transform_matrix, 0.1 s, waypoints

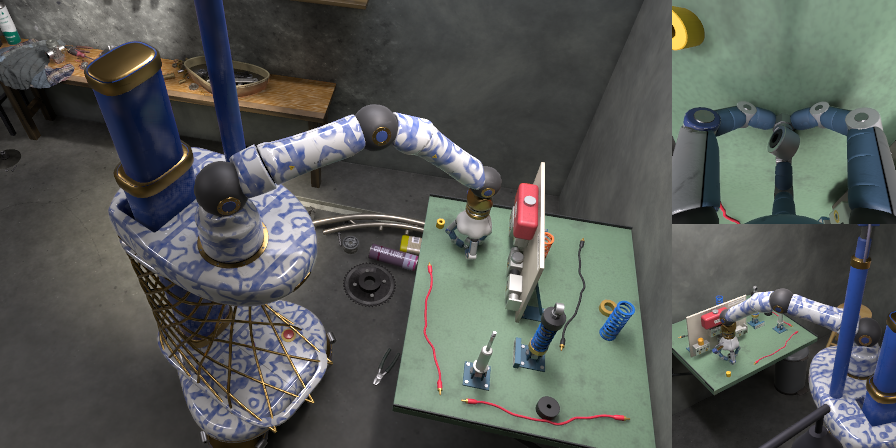R 448 451 664, 1 -2 -100, 100 8 1, 16, tips 0 -17 132, 14 8 132, -13 7 132. Base. Camera 743 -520 1923, -38 51 -77, 80 60 0
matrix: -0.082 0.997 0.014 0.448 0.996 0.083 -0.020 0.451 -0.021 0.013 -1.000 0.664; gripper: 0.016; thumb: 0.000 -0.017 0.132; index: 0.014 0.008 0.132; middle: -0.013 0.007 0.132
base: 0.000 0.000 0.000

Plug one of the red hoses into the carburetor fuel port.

matrix: -0.083 0.996 0.018 0.447 0.996 0.083 -0.011 0.452 -0.012 0.017 -1.000 0.660; gripper: 0.001; thumb: 0.000 -0.014 0.131; index: 0.010 0.006 0.130; middle: -0.010 0.006 0.131
base: 0.000 0.000 -0.001
